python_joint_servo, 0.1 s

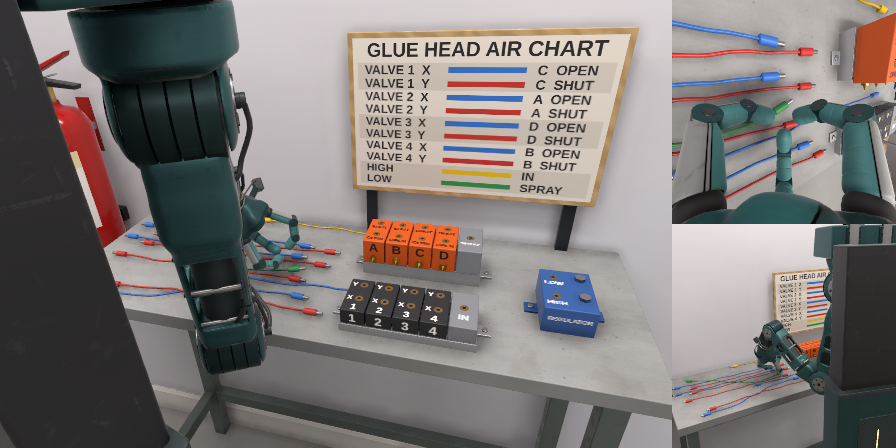R joints -46 4 130 -11 -100 135, 385 167 42, 41 -40 -82, -32 -90 28, 23, tips 0 -20 136, 17 10 137, -17 10 136. Torso joints 645. Base. Camera -194 -362 534, 72 50 -48, 54 -84 -5
arm.servo_j([-0.807, 0.073, 2.277, -0.190, -1.745, 2.355])
arm.gripper.move(0.023)
arm.move_thumb(0.000, -0.020, 0.136)
arm.move_index(0.017, 0.010, 0.137)
arm.move_middle(-0.017, 0.010, 0.136)
torso.move(0.645)
base.move(0.000, 0.000, 0.000)

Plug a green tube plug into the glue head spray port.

arm.servo_j([-0.774, 0.094, 2.235, -0.189, -1.741, 2.499])
arm.move_index(0.018, 0.010, 0.137)
